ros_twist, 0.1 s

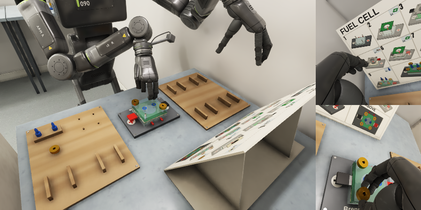R 448 32 62, 1 1 -100, 92 -39 0, 16, tips 14 29 124, 23 62 125, 7 58 124, -10 43 56, -22 42 51. L 618 225 235, 0 -1 -100, -94 -33 0, 96, tips 15 12 123, 21 -106 124, 4 -106 125, -13 -107 122, -28 -105 102. Base. Camera 889 -249 446, -63 45 -64, 56 83 3

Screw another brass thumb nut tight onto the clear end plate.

right_twist: {linear: {x: -0.001, y: 0.019, z: 0.010}, angular: {x: -0.01, y: 0.00, z: 0.44}}
right_gripper: {position: 0.003}
right_thumb: {thumb_x: -0.025, thumb_y: -0.080, thumb_z: 0.019}
right_index: {index_x: 0.010, index_y: 0.031, index_z: 0.010}
right_middle: {middle_x: 0.000, middle_y: 0.040, middle_z: 0.010}
right_ring: {ring_x: 0.000, ring_y: 0.000, ring_z: 0.000}
right_little: {little_x: 0.000, little_y: 0.000, little_z: 0.000}
left_twist: {linear: {x: 0.000, y: 0.000, z: 0.000}, angular: {x: 0.00, y: 0.00, z: 0.00}}
left_gripper: {position: 0.096}
left_thumb: {thumb_x: 0.000, thumb_y: 0.000, thumb_z: 0.000}
left_index: {index_x: 0.000, index_y: 0.000, index_z: 0.000}
left_middle: {middle_x: 0.000, middle_y: 0.000, middle_z: 0.000}
left_ring: {ring_x: 0.000, ring_y: 0.000, ring_z: 0.000}
left_little: {little_x: 0.000, little_y: 0.000, little_z: 0.000}
cmd_vel: {linear: {x: 0.000, y: 0.000}, angular: {z: 0.00}}
